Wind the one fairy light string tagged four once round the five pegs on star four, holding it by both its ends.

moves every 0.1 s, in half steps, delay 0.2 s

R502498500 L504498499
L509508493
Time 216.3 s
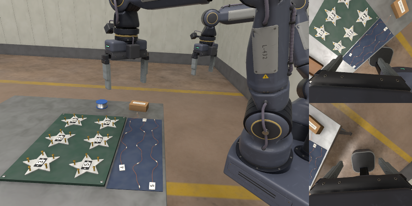C524 R554562475500600500580500561110e631489470 L477552394500600500579500561110e546483357

R504500499 L516524484
L519530477
L519530477
L514522484
L509508493
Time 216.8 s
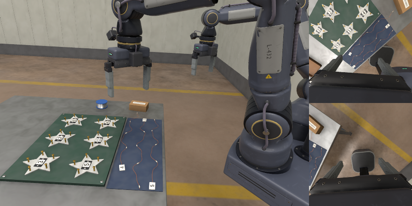C524 R554562475500600500579500561110e631489470 L480558390500600500579500561110e548482356

hold
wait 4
L504496499
hold
hold
R502498500500500500496 L504498501500500500496
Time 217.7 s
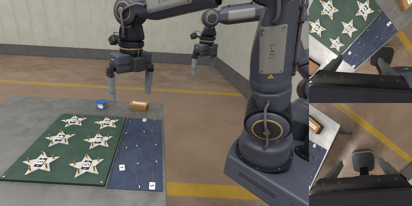C524 R554562475500600500579500561110e631489470 L481560389500600500579500561110e549482355

R502500500500502500500 L504502514500502500500
R502504498500504500485 L502508532500504500485
R501510496500508500500 L504516556500506502500
R499514496500512502481 L504522574500508502486
R497516496500514502500 L506528586500508500500
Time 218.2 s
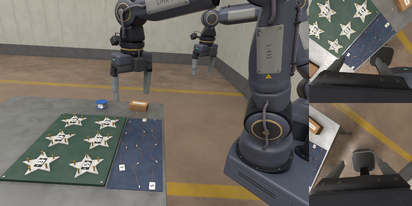C524 R554562474500600500581500559095e631489470 L481561394500600500581500559095e548482356

R497518494500516500484 L505532592500510500484
R499520492500518500500 L505534592500512500500
R499520492500518500481 L504536590500512500481
R497520494500518500500 L504536588502512502500
R497522494500520500476 L504538588502514502476
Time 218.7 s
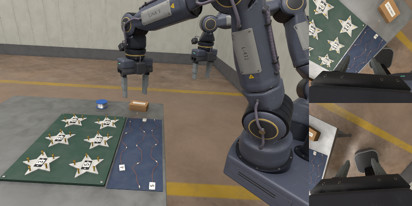C524 R552568473500600500589500546059e629490469 L481570418500600499586500551059e537486366

R497524492500522500500 L504544586500514500500
R497526490500522502481 L505548584500516500482
R495530491500526502500 L505554580502518502500
R495534491500530500500 L504558572502520502500
R494536489500530500500 L504564560500520500500
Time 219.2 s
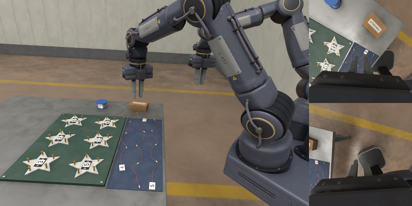C524 R551575471500600500596500527016e625491468 L482583442500600500592500538016e526494382

R494536489500530500500 L502564544500520500500
R495528491500526500500 L502550526502518502500
R497520494500518500500 L501534510502512502500
R499510496500510502500 L504518501
L504506499500502500500
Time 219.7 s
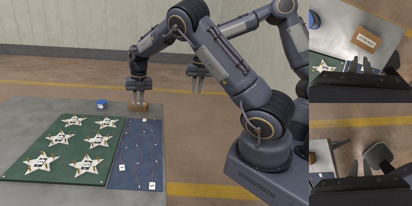C524 R548584469501600500600499500016e620492466 L482599455500600500598500521016e519504395

hold
hold
L502498500
hold
R504498497
R506498497
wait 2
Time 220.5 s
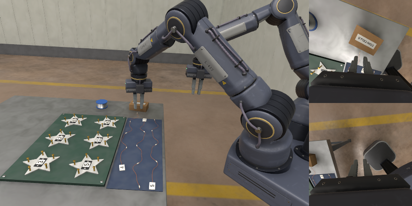C524 R548585468500600500600500498016e619493466 L482600455500600500598500520016e518505395

hold
L500512500500506500500
R502498500 L496526501500510500500
L496528501500510500500
L500524500500510502500
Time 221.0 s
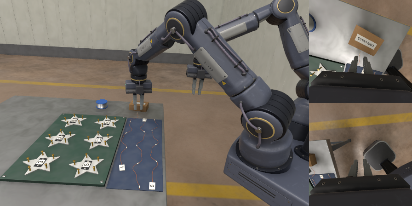C524 R549585468500600500600500498016e620492466 L482603455500600500599500517016e517505396

L502518500500508502500
L502516500500506500500
L502508500
hold
hold
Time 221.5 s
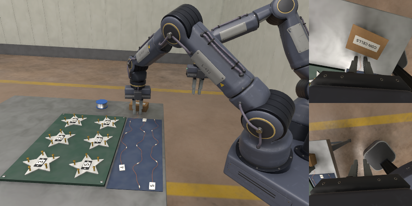C524 R549585468500600500600500498016e620492466 L481608455500600500600500510016e515508397

L502504500500500500484
hold
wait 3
R502498500
L504494497
L504478497
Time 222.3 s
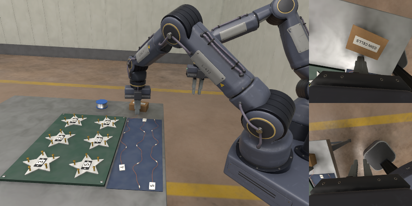C524 R549585468500600500600500498016e619492466 L481608455500600500600500510000e515509397

L513460494500504500500
L531448488500506500500
L548458481500508502500
L561478475500510500500
L563504473500510500500
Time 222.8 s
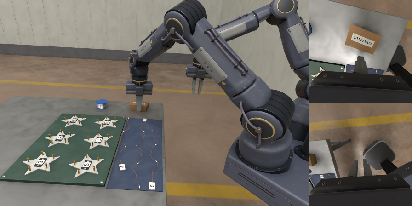C524 R548585468500600500600500498016e620492466 L484601454500600500600500507000e518504394

L553530477500510500500
L538542485500508500500
L519538493
L508526497
hold
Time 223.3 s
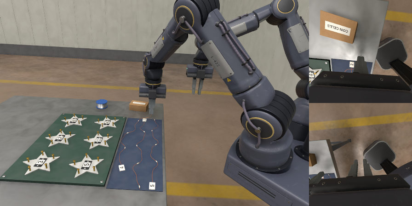C524 R549585468500600500600500498016e620492466 L498604448500600500600500498000e522498390

hold
hold
L502498500
hold
L502498500500500500516
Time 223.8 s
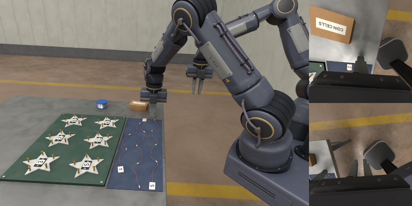C524 R549585468500600500600500498016e620492466 L499608448500600500600500498000e521500391

hold
hold
hold
L502496498
L499484490
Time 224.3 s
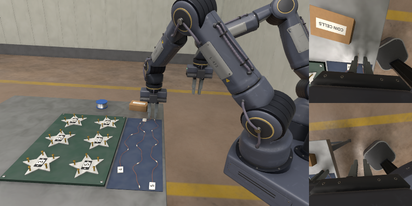C524 R549585468500600500600500498016e620492466 L498608448500600500600500498016e521500391

R495500497 L495470476500498500500
R472502486 L490466457
R442506476 L483472438500496500500
R419510467 L478476424
R408512462 L476478410500498500500
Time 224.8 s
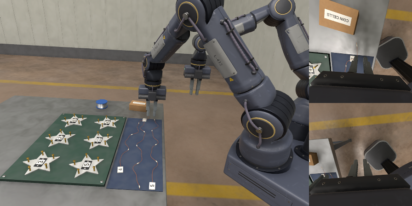C524 R544585466500600500600500497016e617494465 L496602441500600500600500499016e523496386

R410514462 L474480401500498500500
R423514466 L472484401498496500500
R429514469 L469488395498496500500
R438514474 L472492399
R444514477 L472492397500498500500
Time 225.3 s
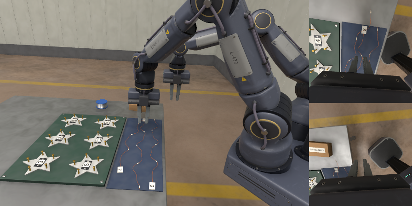C524 R520589457500600500600500498016e597506458 L489597415500600500600500502016e529490370

R449514479 L472494397
R453516480 L471498395500496500500
R457520482 L472502399
R464522485 L472506401498496500500
R470524486 L476512410498496500500
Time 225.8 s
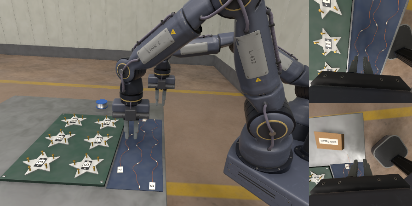C524 R505594451500600500600500498016e584522451 L480597387500600501600500505016e534488360

R479524491 L483516436
R489522495 L491516461500498502500
R498512498 L498508482
L503502494500498500500
hold
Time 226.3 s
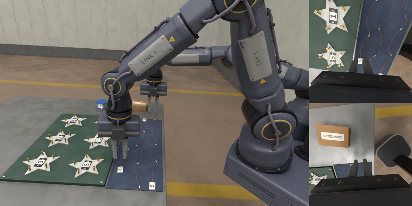C524 R498600448500600500600500498016e577535446 L475600369500600501600500507016e533489356

hold
R502500500
R497506506 L503504504498498500500
R491514511500502502500 L501512506498494500500
R488520514501504504500 L501518506500490500500
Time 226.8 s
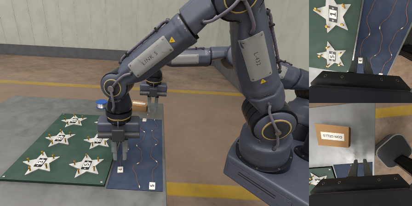C524 R498601448500600500600500498016e577535446 L475601369500600500600500508016e533490356

R487524512501504506500 L503522506500490502500
R493520507501502506500 L503518504500492502500
R497514505501502504500 L502514502500494500500
R500512502501502504500 L502512500500494500500
R502512500 L502510500500494500500
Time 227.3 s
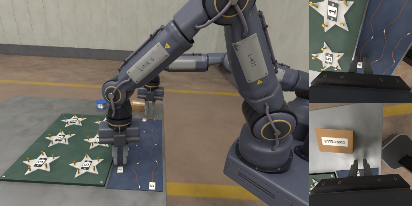C524 R494606451496600500600504495016e575542446 L475606370500600500599500516016e529491357

R502506502 L504506499
hold
hold
R502504502 L504502499
R502500502500500500484 L504500499500500500484
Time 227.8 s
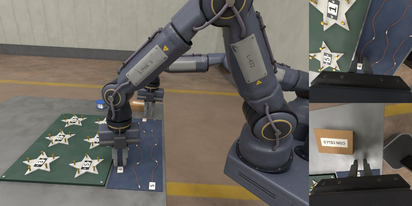C524 R494608451495600500600505494016e575542446 L474608370500600500598500519016e528492358

hold
hold
hold
hold
L502500500
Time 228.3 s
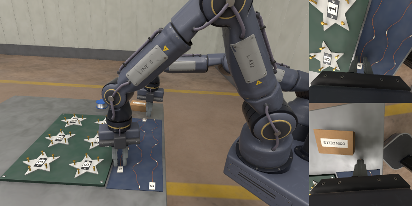C524 R494608452495600500600505494000e575542446 L475608370500600500598500519009e528492358

R504498499 L502498500
R504494499 L502490500
R504486499 L502480500
R504478497 L502464500
R504472497 L502452500
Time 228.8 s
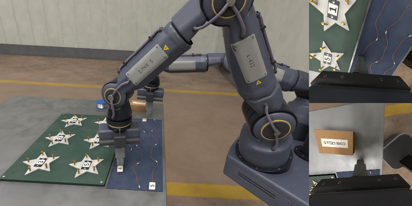C524 R494607452495600500600505494000e575542447 L475606370500600500598500519000e528492358

R504474499 L502454500
R502480500 L502464500
R502488500 L502478500
hold
hold
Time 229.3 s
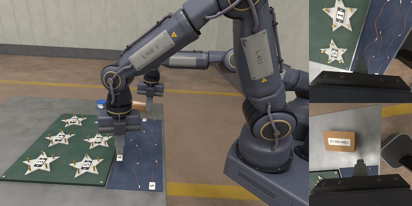C524 R494601452495600500600505494000e575541446 L474596370500600500598500519000e534488357

hold
R516498512501504504500 L494498517502504502500
R530498526503506508500 L485498536503508506500
R546496540503510510500e548412554 L475498556503512510500
R557498547504512512500 L469500567503516510500
R563496546504514516500 L462500580506518511500e467518513
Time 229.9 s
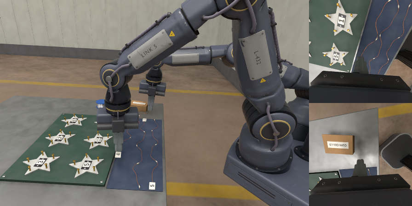C524 R496601454492600501599508492000e579532450 L473596374498600501599501516000e534489357

R568498543504516516500 L456498591506520513500
R571498535504516516500 L453498597506522515500
R566500527504516516500 L453498599506522515500
R561498516504518518500 L451498600508524515500
R553498507504516518500 L451498598508524515500
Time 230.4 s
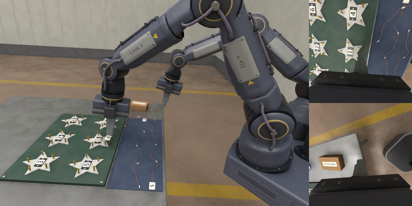C524 R513601466479598507595522479000e596509461 L461596397488599507599512499000e525493362

R542498496504516518500 L451500600508522515500
R526500484504516516500 L453498597506522515500
R513504480504516514500 L458506589506520513500
R505510479504514514500 L464518576506518511500
R502514486503510510500 L477528550503512510500
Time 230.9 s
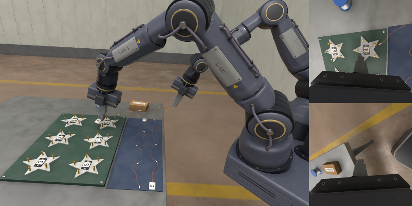C524 R525601467465592516586539466000e606497454 L447596424478596517594526479000e515502373

R501516492 L490532528503506506500
R502512498 L497524508
L500510500
R504500497500500502500
hold
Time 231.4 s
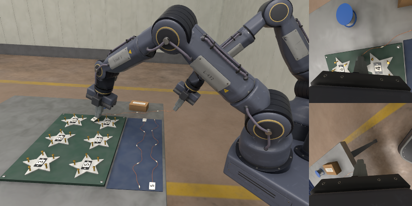C524 R525605464460589520580545460000e603496445 L441604437474594522590532470000e509510380

hold
R500498500 L502498500500498502500
R494498499 L497498492498488502500
R487500496 L492496485498476502500
R485500492 L491496481496466503500
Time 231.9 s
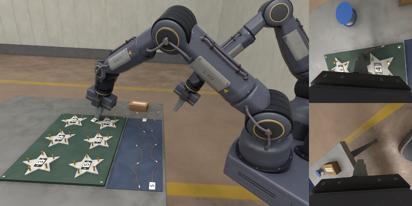C524 R525605464459589520580546460000e603496445 L441604437473594522590532471000e509510380

R483498492 L493498477496464501500
R483498492 L495498476496464501500
R485498492 L494498475494462503500
R487498494 L496498474494462503500
R487496496 L500498472496462501500
